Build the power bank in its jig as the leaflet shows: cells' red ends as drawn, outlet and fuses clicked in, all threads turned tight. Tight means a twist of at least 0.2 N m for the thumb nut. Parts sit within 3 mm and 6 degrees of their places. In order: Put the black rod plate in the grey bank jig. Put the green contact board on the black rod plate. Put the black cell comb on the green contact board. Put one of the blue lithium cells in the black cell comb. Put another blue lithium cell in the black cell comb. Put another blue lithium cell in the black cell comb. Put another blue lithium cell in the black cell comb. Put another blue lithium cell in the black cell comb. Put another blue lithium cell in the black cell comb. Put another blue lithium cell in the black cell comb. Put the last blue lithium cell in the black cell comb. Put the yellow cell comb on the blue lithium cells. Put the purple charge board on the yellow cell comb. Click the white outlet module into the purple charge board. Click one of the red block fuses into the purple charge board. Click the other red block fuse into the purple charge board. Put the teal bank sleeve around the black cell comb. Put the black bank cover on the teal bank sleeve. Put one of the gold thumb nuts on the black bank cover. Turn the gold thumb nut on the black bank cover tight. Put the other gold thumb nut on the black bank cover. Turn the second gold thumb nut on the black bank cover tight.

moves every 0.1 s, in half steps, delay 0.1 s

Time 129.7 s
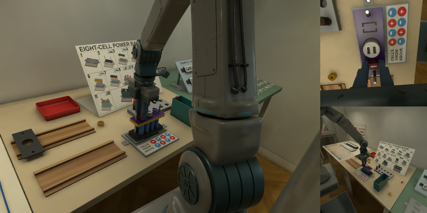C529 R494600408500600499568499427020e518479352

R498490500
R500488500
R500492500
hold
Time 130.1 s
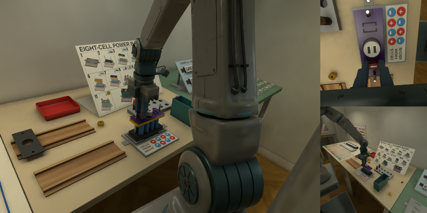C529 R493599408500600498568499427019e519479351

hold
R500506500
R500512502502500498510
R498512502502500498509
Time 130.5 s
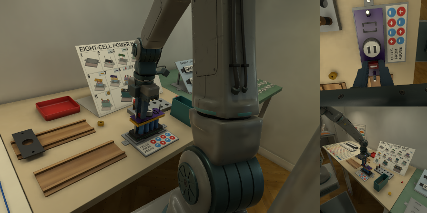C529 R493599408500600498568499427022e519479351

R498504500500500500500
hold
hold
hold
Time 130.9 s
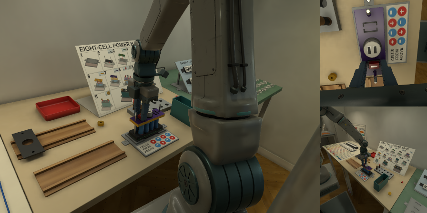C529 R493600408500600499568499427028e518479352

R500476500
R502450504
R510432523502502498500
R521434546504502496508
